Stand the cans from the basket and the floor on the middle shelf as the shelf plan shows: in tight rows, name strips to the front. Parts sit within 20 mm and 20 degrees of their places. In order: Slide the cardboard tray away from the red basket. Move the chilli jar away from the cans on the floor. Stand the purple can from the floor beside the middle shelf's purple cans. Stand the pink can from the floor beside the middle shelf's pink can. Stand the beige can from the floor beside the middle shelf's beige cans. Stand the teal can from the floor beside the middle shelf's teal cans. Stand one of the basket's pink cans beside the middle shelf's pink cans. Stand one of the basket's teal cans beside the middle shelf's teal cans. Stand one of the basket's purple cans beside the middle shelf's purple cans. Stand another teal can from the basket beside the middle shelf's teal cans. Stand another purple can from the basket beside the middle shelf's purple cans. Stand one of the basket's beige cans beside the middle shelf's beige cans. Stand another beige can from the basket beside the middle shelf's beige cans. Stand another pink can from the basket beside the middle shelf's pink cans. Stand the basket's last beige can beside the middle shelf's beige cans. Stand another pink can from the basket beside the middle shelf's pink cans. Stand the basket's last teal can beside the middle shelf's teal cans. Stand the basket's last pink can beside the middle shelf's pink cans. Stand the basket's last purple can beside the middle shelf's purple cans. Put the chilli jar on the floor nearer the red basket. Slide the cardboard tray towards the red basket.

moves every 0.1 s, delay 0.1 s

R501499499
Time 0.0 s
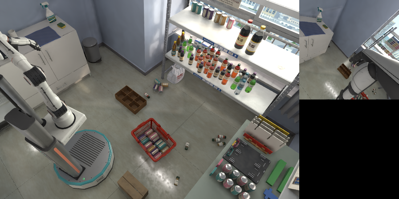C553 R262751555500600500547500588136t521485675i530648677m506649678r482650673l460647646e328714459

hold
R501500500i501500500m501500500r500485502l500497502
Ri503500500m502500500r501441491l502469509
Rm503500500r502416458l509424494
Ri503501500r503429424l511414454
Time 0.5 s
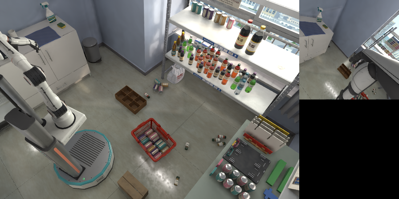C553 R262752555500600500547500588136t521485675i532648677m508649678r483589661l464609655e327714459

Rr501468434l505446433
Rr501494465l502485452
Rr501500492l500502479
Rr501500497l501501494
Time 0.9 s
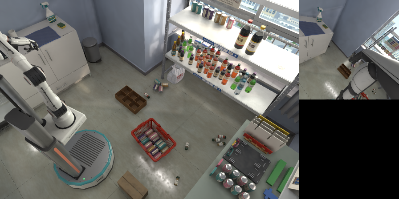C553 R262752555500600500547500588136t521484675i534648677m509649678r485557596l469555590e327714459

Rl501501496 B501502498
Ri500501500l501500498 B505506493
B510513487
B515519481
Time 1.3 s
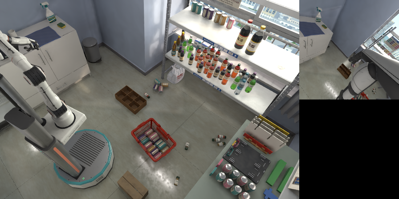C553 R263751559500600501549499587136t521484675i534648677m509649678r486557594l470556585e326714462

Rl500500499 B520525474
B524531468
B529536463
B533540458
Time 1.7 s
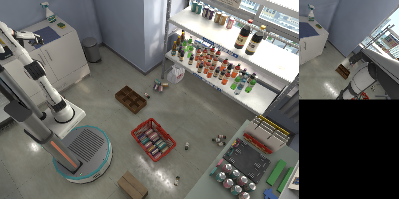C553 R267751580500600501557499582136t521484675i534649677m509649678r486557594l469556585e321714477

B536543454
B538546451
B541550447
B542551445
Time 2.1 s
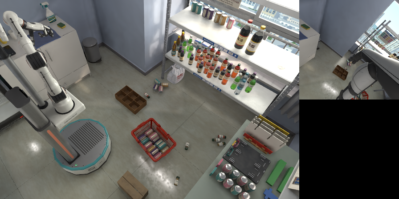C553 R279752611500600500568500573136t521484675i534649677m509649678r486557594l469556585e317714501

B544553444
B545554443
B545554442
B544553443
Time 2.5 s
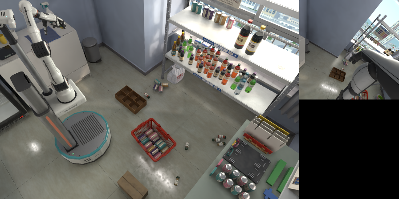C553 R298752645500600500580500560136t521484675i534649677m509649678r486557594l469556585e316714530

B543551446
B541549448
B539547450
B535542455
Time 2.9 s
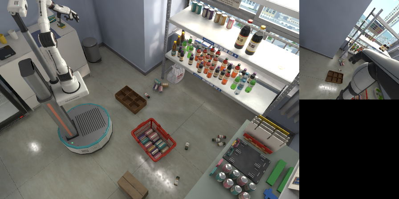C553 R320752673500600500589500546136t521484675i534649677m509649678r486557594l469556585e320714556

B531538459
B527534464
B523529470
B519524476
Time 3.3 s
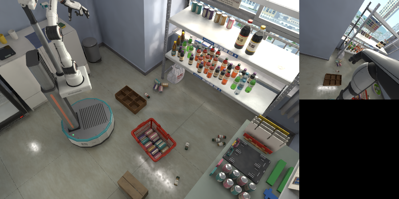C553 R339752689500600500593500536136t521484675i534649677m509649678r486557594l469556585e325714574

R500499498 B514518482
B509512487
hold
hold
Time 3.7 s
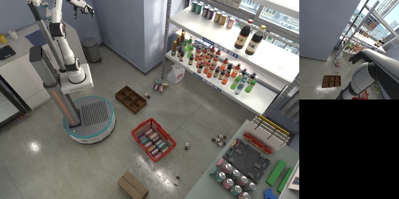C553 R346752695500600500595500532136t521484675i534649677m509649678r486557594l469556585e327714580

hold
hold
hold
hold
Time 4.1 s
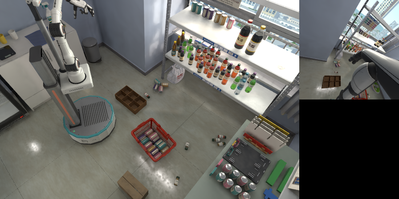C553 R345752695500600500595500532136t521484675i534649677m509649678r486557594l469556585e327714580

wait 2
R501502499
R501506499e500507501
R500511499e500513501
R500514499e500516501
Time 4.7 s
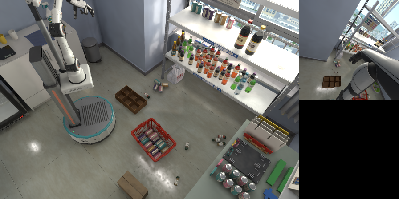C553 R345754695500600500595500532136t521484675i534649677m509649678r486557594l469556585e327717580

R501516499e500518500
R501521498e500520500
R500524498e500521499
R500524499e500520499
